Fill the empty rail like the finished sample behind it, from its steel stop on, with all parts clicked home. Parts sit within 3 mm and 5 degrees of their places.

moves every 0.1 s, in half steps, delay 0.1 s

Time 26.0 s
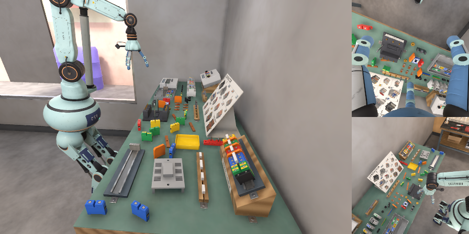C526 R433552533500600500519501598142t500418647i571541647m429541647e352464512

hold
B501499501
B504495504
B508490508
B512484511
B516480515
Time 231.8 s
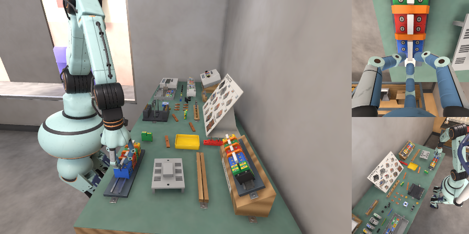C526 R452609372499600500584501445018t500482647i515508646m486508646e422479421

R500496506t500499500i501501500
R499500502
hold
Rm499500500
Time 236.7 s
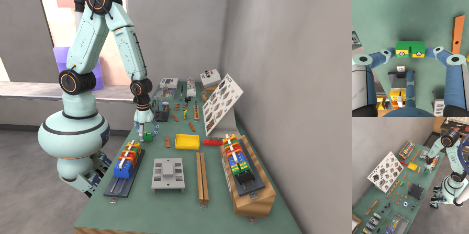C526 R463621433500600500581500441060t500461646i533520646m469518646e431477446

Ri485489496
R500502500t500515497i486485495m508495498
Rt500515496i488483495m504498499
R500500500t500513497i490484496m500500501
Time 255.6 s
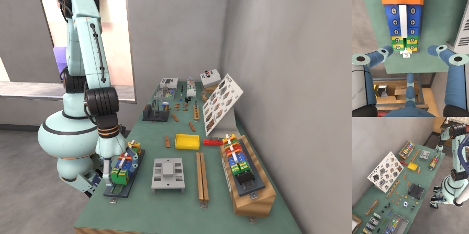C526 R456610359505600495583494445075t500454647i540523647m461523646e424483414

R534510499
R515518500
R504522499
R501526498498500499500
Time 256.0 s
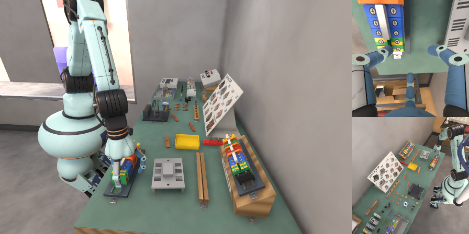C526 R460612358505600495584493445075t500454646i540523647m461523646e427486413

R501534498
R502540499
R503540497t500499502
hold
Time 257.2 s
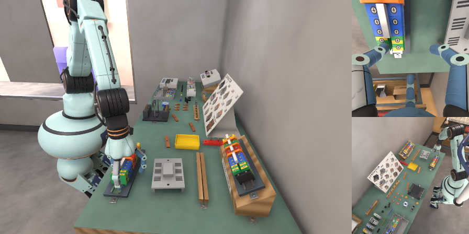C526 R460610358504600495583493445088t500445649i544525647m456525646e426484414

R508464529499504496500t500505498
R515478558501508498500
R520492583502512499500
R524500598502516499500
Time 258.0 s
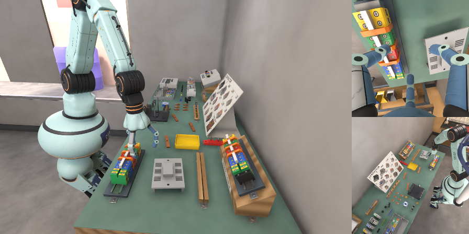C526 R469605393507600495572492431085t500449647i544525647m456525646e423475434

R526502605505516497500
R526500607504516499500
R526500607504516499500
R526500605505516497500
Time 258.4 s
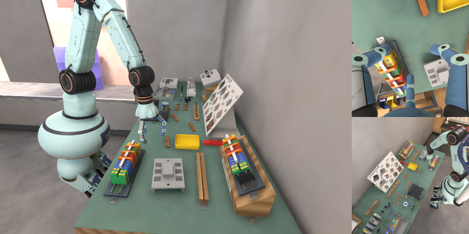C526 R475605416508600496562492422085t500449647i544525647m456525646e423473444

R526502605505516497500
R528500606505516497500
R528500606505516497500
R528500608505516497500
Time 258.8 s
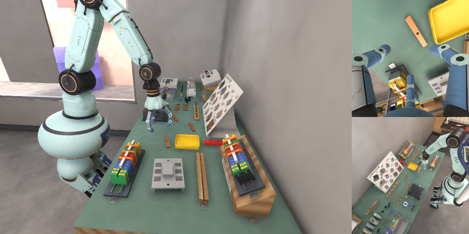C526 R481605439510599498552493415085t500449647i544525647m456525646e423472451

R526500607504516499500
R526500605504516499500
R528502608507516498500
R528500608507516498500
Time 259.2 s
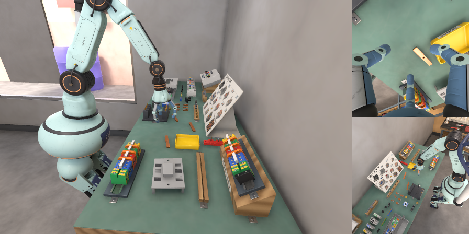C526 R486605463511599499541495409085t500449647i544525647m456525646e426474459

R526500605505516497500
R528500606505516497500
R526500605504516499500
R527500603504516499500
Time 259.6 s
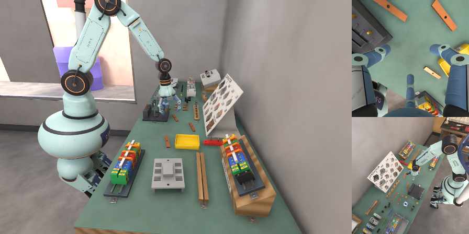C526 R492605486512599500530496405085t500449647i544525647m456525646e430477467

R526500605507516498500
R526500607507516498500
R526500607504516499500
R526500605504516499500
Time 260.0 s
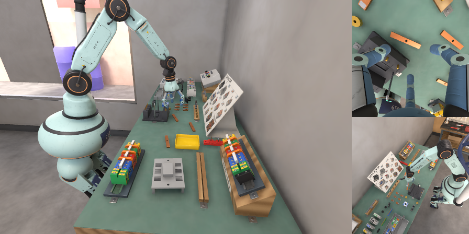C526 R498605509513599501518499402085t500449647i544525647m456525646e435482477

R526500605505516497500
R527500603505516497500
R526500607506516500500
R526500607506516500500
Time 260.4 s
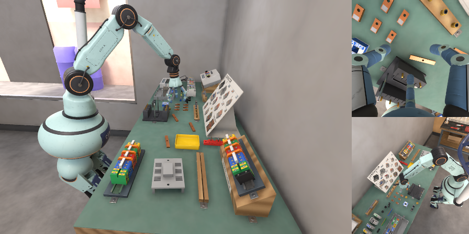C526 R504605532514599502505502400085t500449647i544525647m456525646e439490488

R526500605505516497500
R528500608505516497500
R526500605505516497500
R526500605504516499500
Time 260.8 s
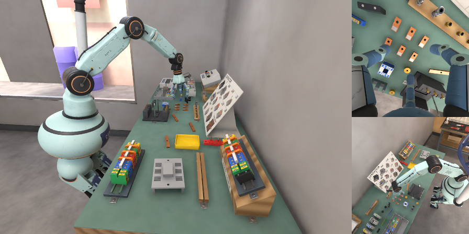C526 R510605555515599503493504400085t500449647i544525647m456525646e443502500

R526500605506514500500
R524504598507514498500
R520508583505512497500
R513512556502508499500
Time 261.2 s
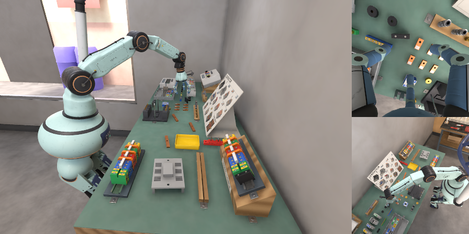C526 R515606576516599505482507402085t500449647i544525647m456525646e446519513

R508514529502504499500
R505508512
hold
hold
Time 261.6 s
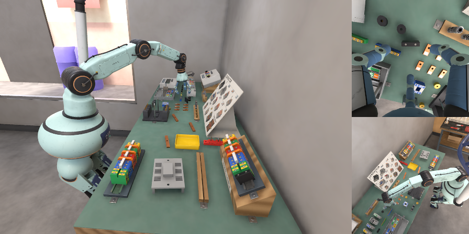C526 R516608580516599505481508402085t500449647i544525647m456525646e447525515

hold
R502526501t500512500i490494500m510494500
R502552499
R501568498t500512500i490494500m510494500
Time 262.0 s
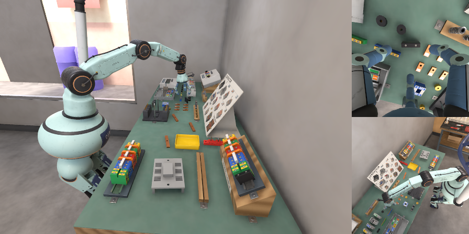C526 R516613580516599505481508402071t500458647i538521647m462522647e448527516

R500566500t500502499i497498499m503498500
R500550500t500506499i493497499m506497499
R500532500t500505500i495498500m504498500
R500516500i496498500m504498500
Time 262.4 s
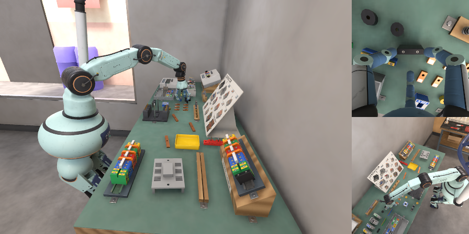C526 R516624580516598505481508402057t500464646i531519646m469518646e449533517

Rt500501500
Rt500506498i492494497m507496498
Rt500511496i486490495m513492495
Rt500513496i484489494m514492495
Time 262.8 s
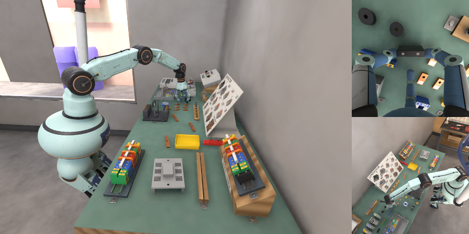C526 R516625580517598505481509402050t500465646i529519646m475515645e449533517

R500498500t500515496i484487494m512493496
R500492500i486486494
R501480498i488484495m503498499
R495454488t500510497i493484496m497502501
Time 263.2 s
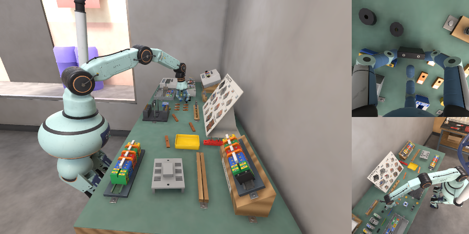C526 R516623579517598505481509402039t500467646i525521645m486508641e449532517

R490432470502496501500t500507498i497486498m493504503
R483418441500490500500t500506499i499488499m491505504
R476414416499486502500t500505499i500491499m492505503
R472420401499486502500t500505499
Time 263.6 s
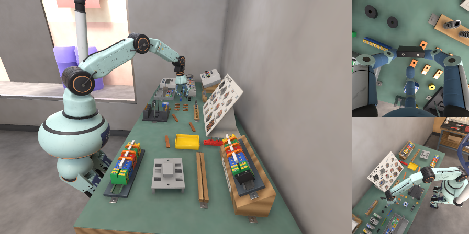C526 R513607568516598507487509401048t500465647i529519647m478513644e445511507

R470434394498484501500t500507498i496492498m498501500
R470460392498484501500t500510497i490489496m504498498
R469484396499484504500t500514496i484486494m510494496
R470496394497482503500t500515495i483486493m510494496
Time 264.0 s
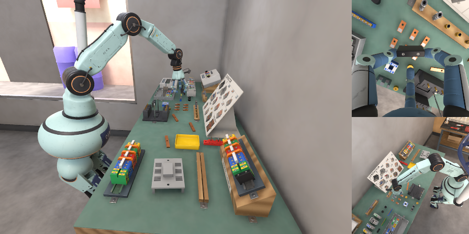C526 R506597546515599509499509400046t500466646i530518647m480512643e439491491

R470500394498482501500i484485493
R469500396499484502500t500513496i488485494m501499500
R472500394499484502500t500509498i494486497m495503503
R472502394498484501500t500507499i497488498m492504504
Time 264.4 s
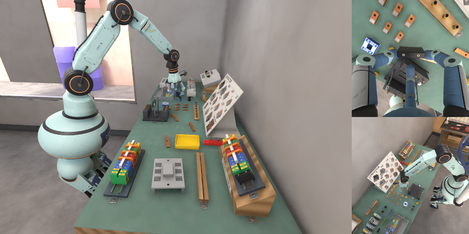C526 R499597523513599510512509401041t500466646i527520646m485509642e433482479

R470502394498484501500t500505499i498490499m492505503
R469500398498484499500t500505499i498493499m493504502
R471500398500482500500t500505499i497494499m495503501
R471500396499482502500i495494498m498501501
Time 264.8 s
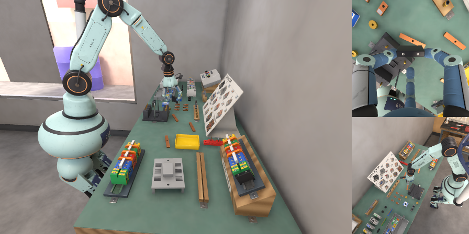C526 R493597500512599512524509403050t500465647i531519647m476514645e426475468

R472500394498484501500t500509498i491491497m503498499
R471500396498484499500t500513496i486488494m509495497
R471500396500482500500t500514496i484486494m510494496
R470500394500482500500t500511497i488487495m505497498
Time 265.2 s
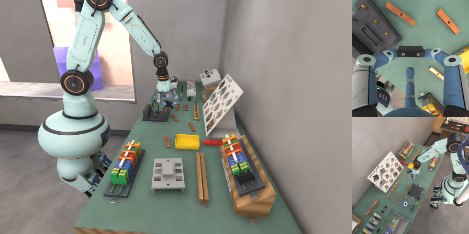C526 R486597477510599514536509407043t500466647i528520646m482510643e420471460

R471500396498484501500t500508498i493488497m498501501
R471500398498484501500t500506498i497489498m493504502
R471500396498482499500t500505499i498491499m492505503
R471502396498482499500t500504499i498493499m493504502
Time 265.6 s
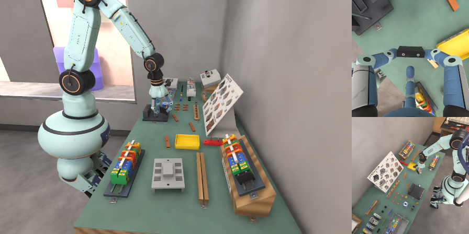C526 R479597454508599515547509412047t500465647i530519647m479512644e416470453

R472500394498482499500t500506498i496493498m497502501
R470500394500482500500t500510497i490490496m503498499
R470500394500482500500t500513496i486487494m509495497
R472502394498484501500t500515496i483485493m511494496
